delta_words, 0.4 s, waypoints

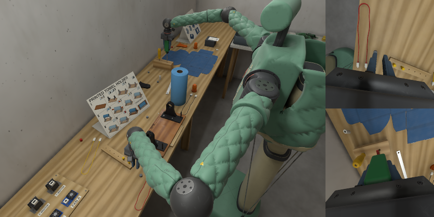R 36 865 1816, -1 100 -2, 90 0 -43, 42. L -150 976 636, -7 99 -15, -91 0 42, 17. Base. Camera 1098, 0 67 75, 100 1 0

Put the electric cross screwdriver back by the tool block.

R down 18 ccw 1 close 10 L right 0 B500500500
